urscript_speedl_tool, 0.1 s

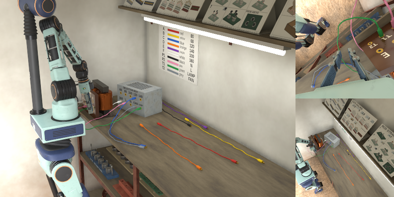R -359 864 2406, 17 98 2, -6 -1 100, 28. Base. Camera 966, 0 31 95, 100 1 0

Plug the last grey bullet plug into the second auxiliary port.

speedl(in_tool([-0.175, -0.208, 0.040, 0.14, 0.12, 0.87]), a=5)
rq_move(204)
set_base([0.000, 0.000, 0.00])
